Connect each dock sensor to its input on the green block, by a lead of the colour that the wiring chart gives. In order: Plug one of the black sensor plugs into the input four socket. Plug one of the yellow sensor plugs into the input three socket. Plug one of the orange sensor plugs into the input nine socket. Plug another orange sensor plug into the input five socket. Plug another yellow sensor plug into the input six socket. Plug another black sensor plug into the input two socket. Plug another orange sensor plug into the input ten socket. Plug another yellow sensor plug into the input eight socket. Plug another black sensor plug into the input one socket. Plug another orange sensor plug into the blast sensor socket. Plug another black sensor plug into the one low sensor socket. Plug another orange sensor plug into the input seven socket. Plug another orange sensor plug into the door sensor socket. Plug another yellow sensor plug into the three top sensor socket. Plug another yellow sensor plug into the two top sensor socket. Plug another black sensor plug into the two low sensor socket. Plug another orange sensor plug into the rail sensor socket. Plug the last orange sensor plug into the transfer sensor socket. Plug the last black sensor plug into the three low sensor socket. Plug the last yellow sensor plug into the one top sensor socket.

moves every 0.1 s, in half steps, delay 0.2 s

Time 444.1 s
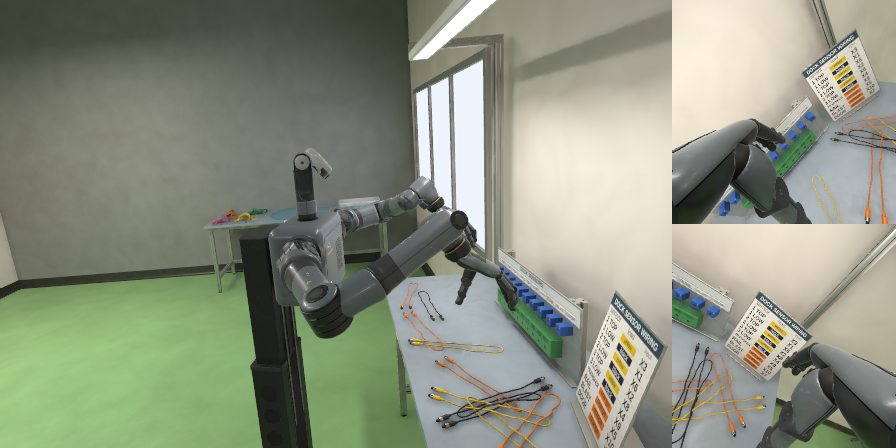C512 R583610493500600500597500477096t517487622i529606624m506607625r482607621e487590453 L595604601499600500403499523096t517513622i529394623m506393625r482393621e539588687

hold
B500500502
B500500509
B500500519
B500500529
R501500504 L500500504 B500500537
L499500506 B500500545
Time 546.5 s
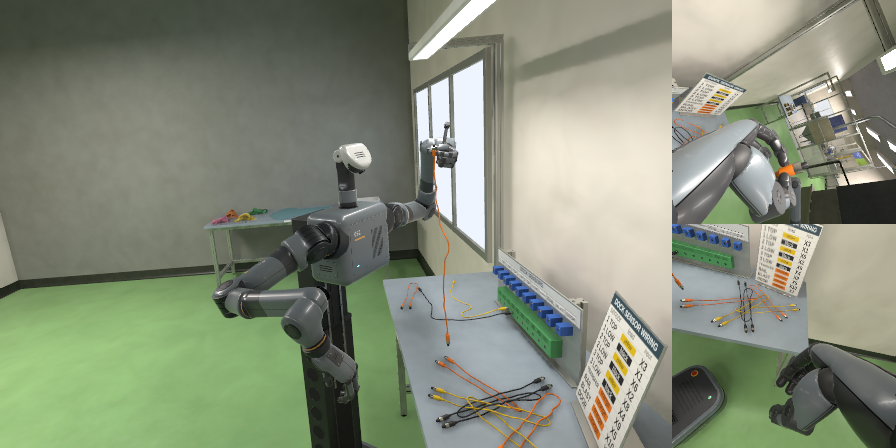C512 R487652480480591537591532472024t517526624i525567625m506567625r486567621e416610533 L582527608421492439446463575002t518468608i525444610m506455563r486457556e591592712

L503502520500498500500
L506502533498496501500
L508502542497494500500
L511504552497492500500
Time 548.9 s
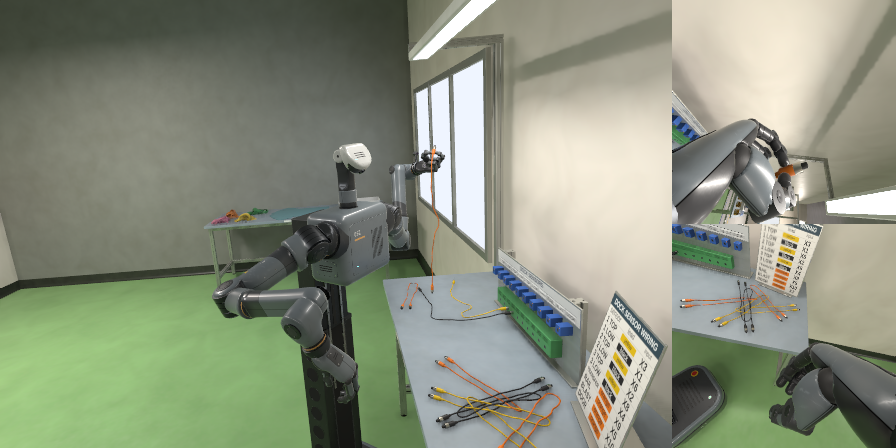C512 R487652480480591537591532472024t517526624i525567625m506567625r486567621e416610533 L607532718496437422412465533002t518468608i525444609m506455563r486457556e563627713

L505506516494494502500t502494497i499507495
L507528477498502501500
L512550434504508499500i499507496
L515562403506512498500t502492497
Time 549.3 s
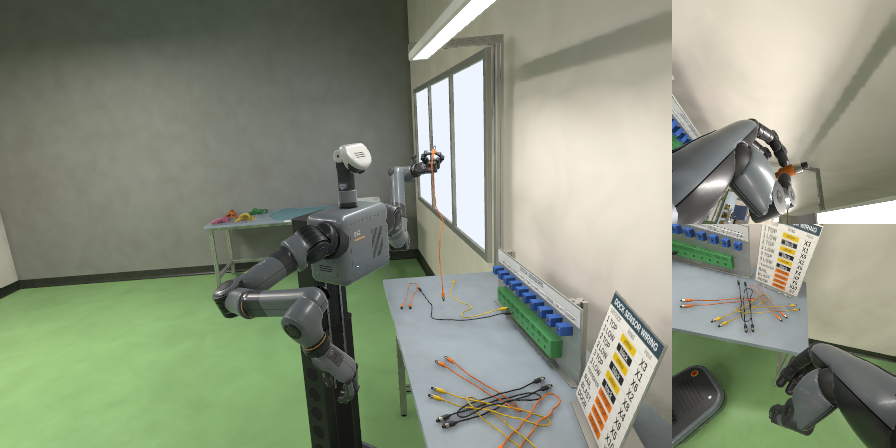C512 R487652480480591537591532472024t517526624i525567625m506567625r486567621e416610533 L608534723501432426411465530002t518468608i525445609m506455563r486457556e562628713

L516562385507516497500t503491497i500509495
L515556375508518494500t503490496i499510494
L514548373505518491500t503489495i499511493
L513542372502518490500t503488495i499512492
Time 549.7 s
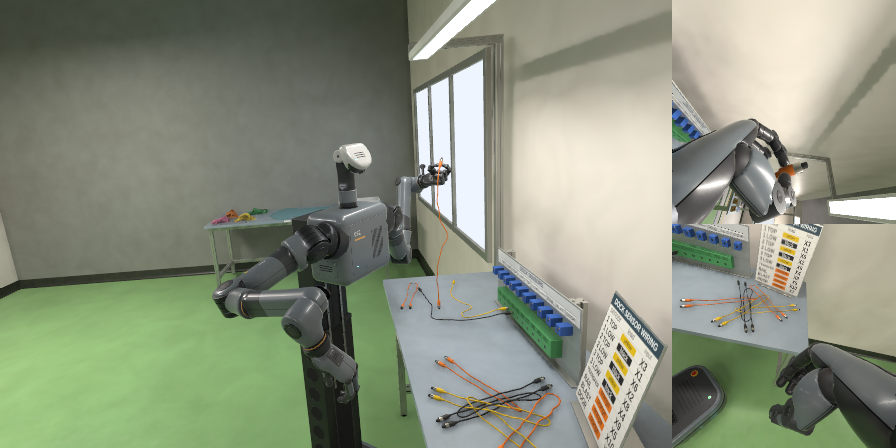C512 R487652480480591537591532472024t517526624i525567625m506567625r486567621e416610533 L611547702492435424414466538002t518468608i525444610m506455563r486457556e561640702

L512538370504520489500t503486494i499513491
L513540369505522491500e505532427
L516544372507522492500
L519552377511522494500
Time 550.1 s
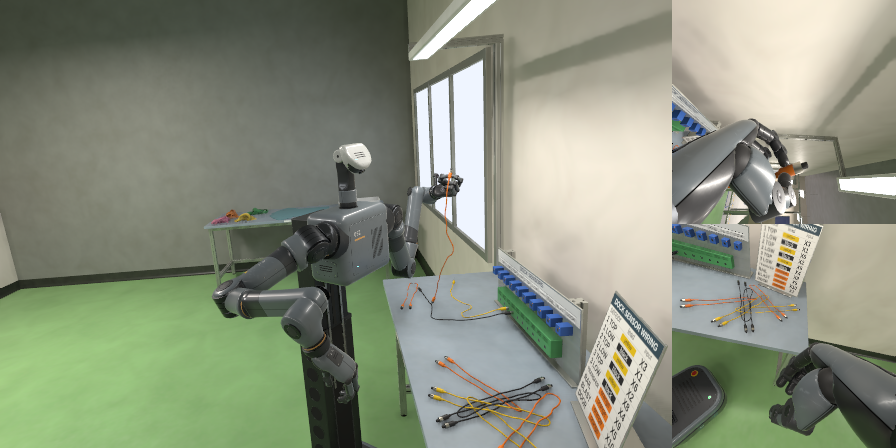C512 R487652480480591537591532472024t517526624i525567625m506567625r486567621e416610533 L613556674476438425418472549002t518468608i525444610m506455563r486457556e561650686

L523560382513522497500
L528568388515520503500e471506495
L532574393517516509500e458498537
L534580398520510515500e465496536
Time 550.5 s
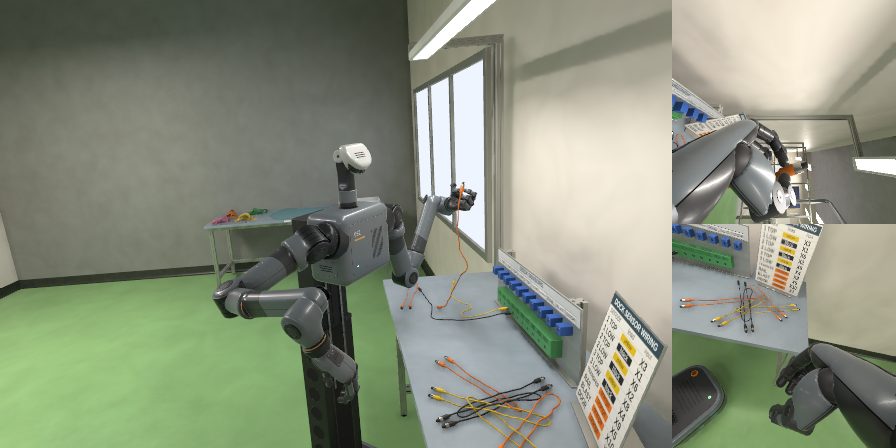C512 R487652480480591537591532472024t517526624i525567625m506567625r486567621e416610533 L617569647462444427426471561002t518468608i525444610m506455563r486457556e560655672

L535584403522504518500
L535586403525498521500
L535588403526492523500
L530590407529486523500
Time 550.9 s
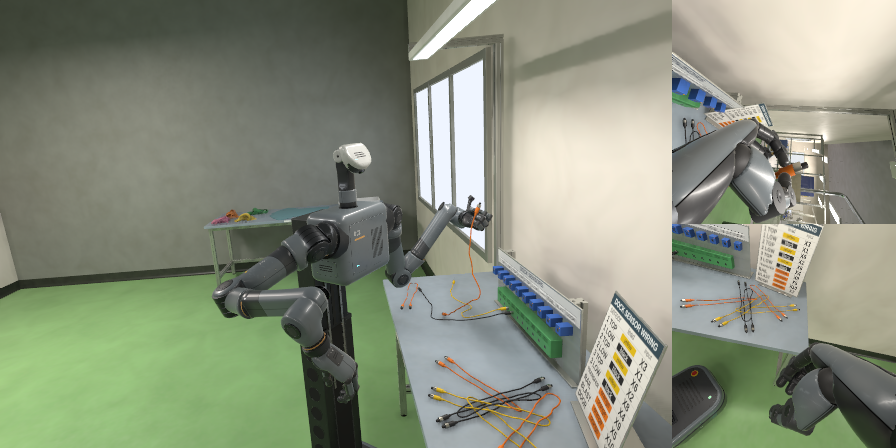C512 R487652480480591537591532472024t517526624i525567625m506567625r486567621e416610533 L624586626462450423435455561002t518468608i525444610m506455563r486457556e554655677

L527592412532480523500
L522594418534476524500e481502502
L518596427537474524500e483502498
L510596436537472524500e485502497
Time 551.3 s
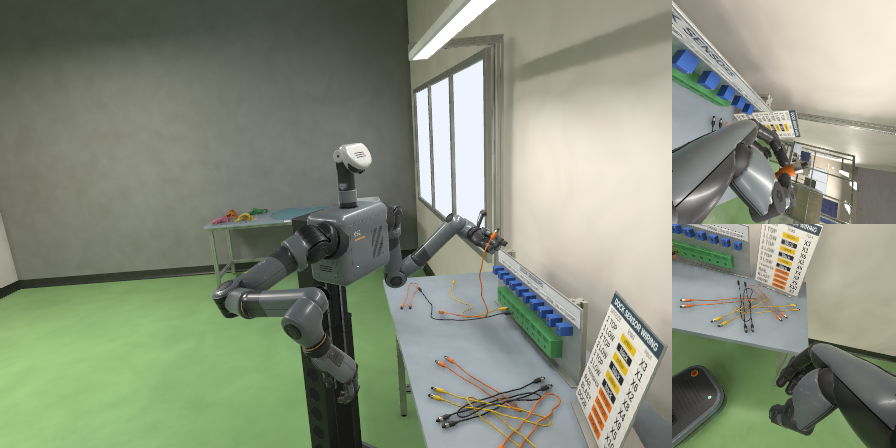C512 R487652480480591537591532472024t517526624i525567625m506567625r486567621e416610533 L631606605478462410439434543002t518468608i525444610m506455563r486457556e550655677

L503596443538472526500e487504493
L496600450541474529500e493504485
L488604456545476531500
L483608465547474534500
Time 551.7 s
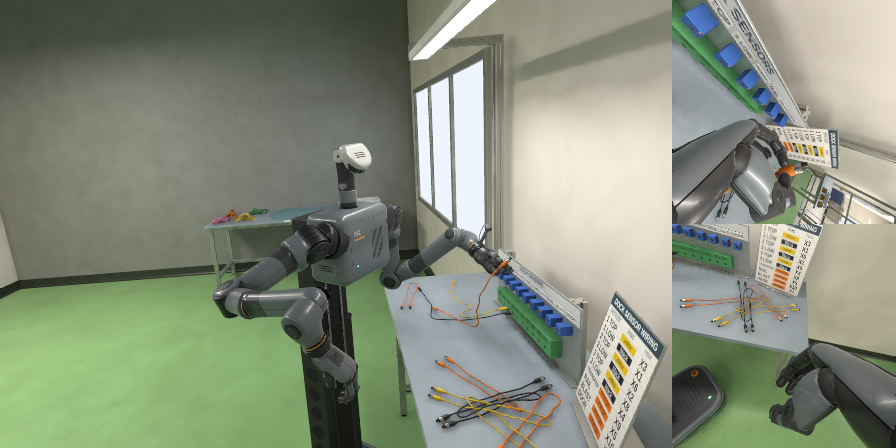C512 R487652480480591537591532472024t517526624i525567625m506567625r486567621e416611533 L634628591501486401448416512001t518468608i525444609m506455563r486457556e547656676

L480610475549472535500
L482606487549472532500
L484602493551470531500e532502477
L490598498551468528500e543500473
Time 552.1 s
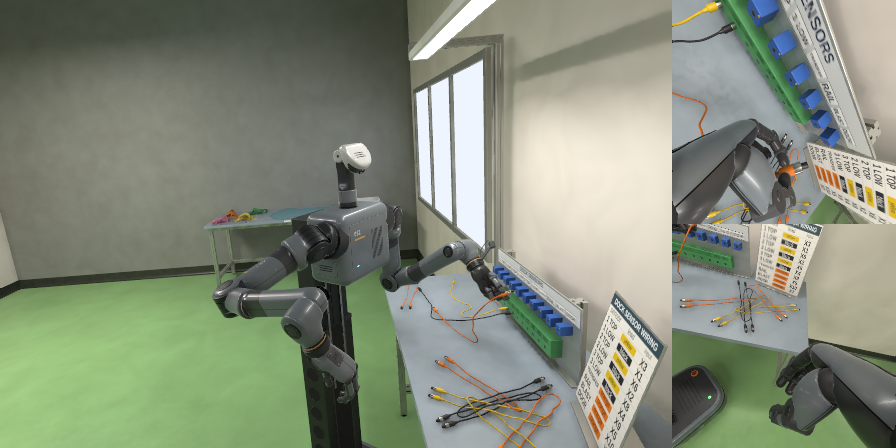C512 R487652480480591537591532472024t517526624i525567625m506567625r486567621e416610533 L630652585519523404472408473001t518468608i525444609m506455563r486457556e547657671

L501594504552466523500e542502459
L512590506552466520500e543500445
L524588504552466517500e551496436
L541584503551468516500e559488430
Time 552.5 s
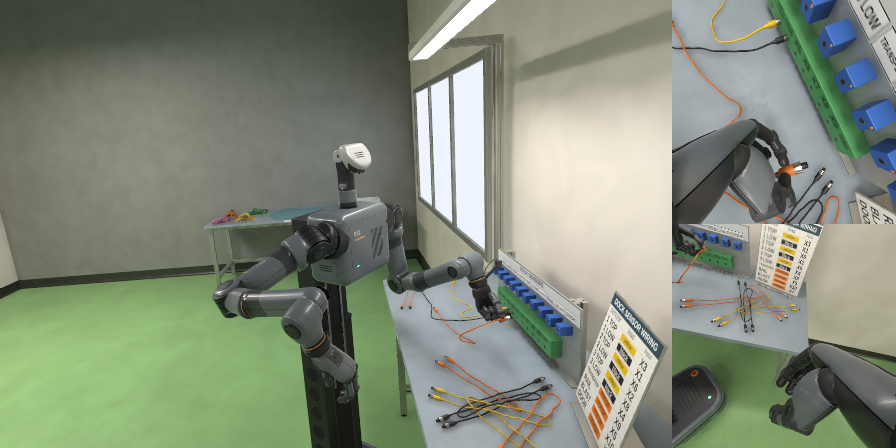C512 R487652480480591537591532472024t517526624i525567625m506567625r486567621e416610533 L629675586532560427500423436001t518468608i525444609m506455563r486457556e554658664

L555578505544470513500e563480429
L559558504532478511500e559476443
L557538503518486506500
L548522502508494504500
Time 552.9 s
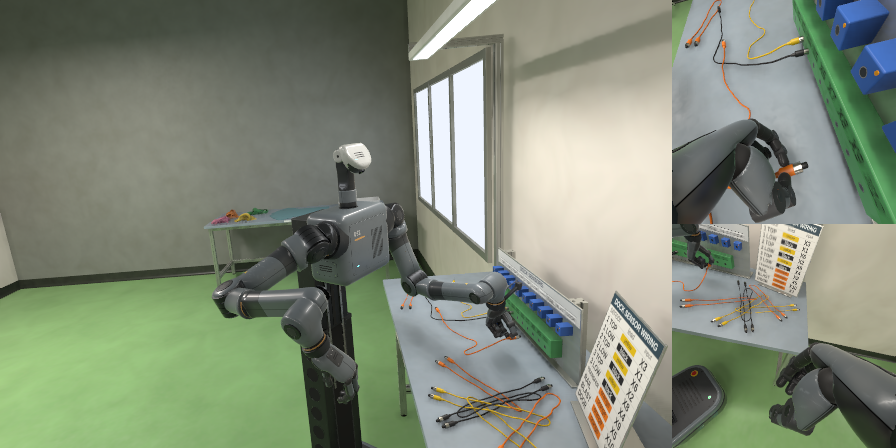C512 R487652480480591537591532472024t517526624i525567625m506567625r486567621e416610533 L639693588537584461524450417001t518468608i525444610m506455563r486457556e567655650

L537510501503498500500
L521502501
L506500501500500500500t503488494i499511493
L500500500t503492496i499508495
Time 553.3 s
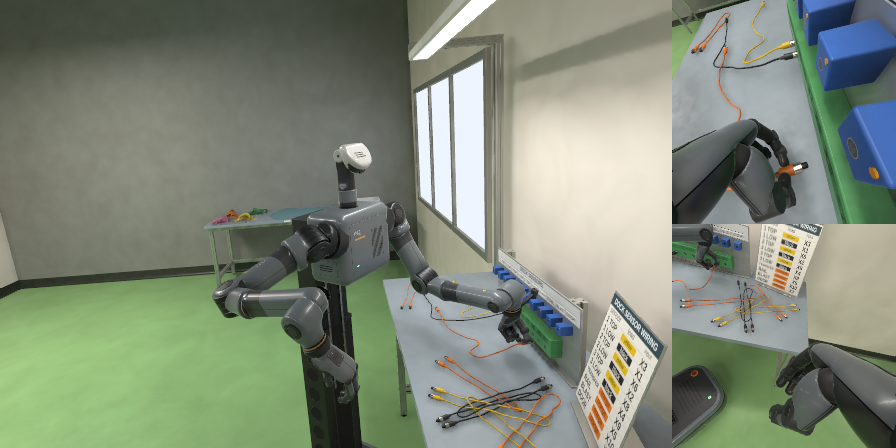C512 R487652480480591537591532472024t517526624i525567625m506567625r486567621e416610533 L648698588537587468529456415002t518468608i525444610m506455563r486457556e575651643

Lt503493497i500507496
L500500500500502500500
L502498503498510501500
L505498506500520503500t502493497
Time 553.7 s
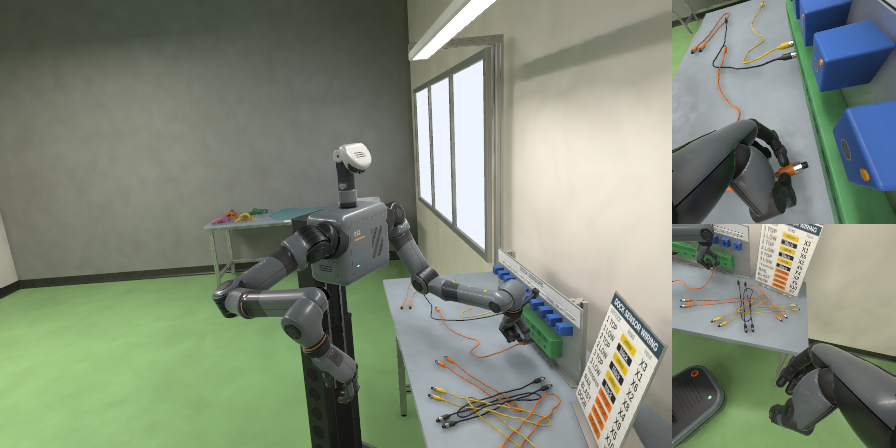C512 R487652480480591537591532472024t517526624i525567625m506567625r486567621e416610533 L649698588537587468529456415002t518468608i525444610m506455563r486457556e576651643

L506496508501524504500
L506496508501524504500
L504498505500516503500
hold
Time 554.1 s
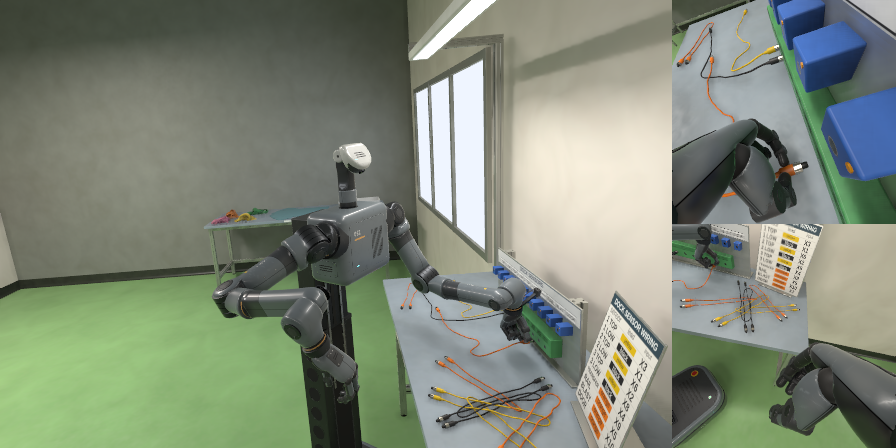C512 R487652480480591537591532472024t517526624i525567625m506567625r486567621e416610533 L650697589530588463517457411002t518468608i525444610m506455563r486457556e577651645

hold
L507500502499504498500
L515498503500510497500
L517498502
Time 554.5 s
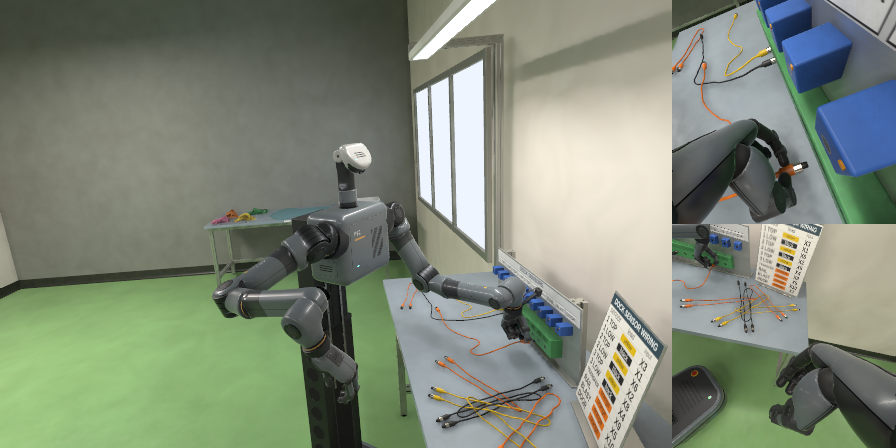C512 R487652480480591537591532472024t517526624i525567625m506567625r486567621e416610533 L650697589527588461513457411002t518468608i525444610m506455563r486457556e577651647

L514500499
L514500499
L513500500
L510498500
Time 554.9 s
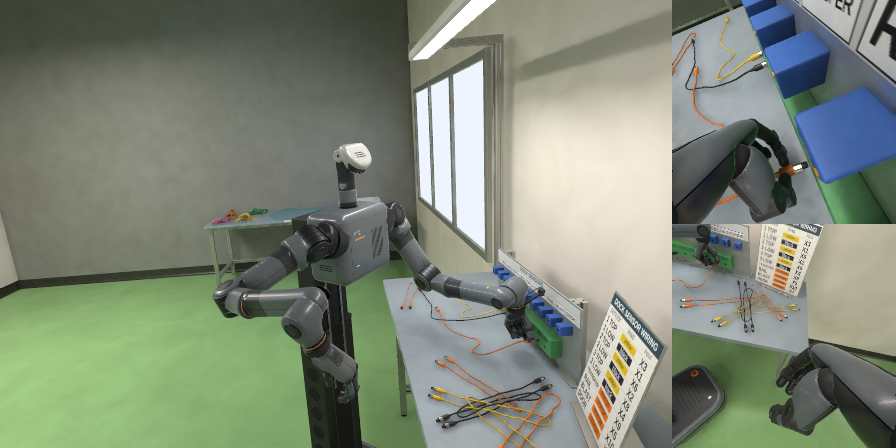C512 R487652480480591537591532472024t517526624i525567625m506567625r486567621e416610533 L653697590526588460509457410002t518468608i525444610m506455563r486457556e579650647

Lt502491496i499509495
Lt502490495i499510494
Lt503489495i499511493
Lt503488494i499512492
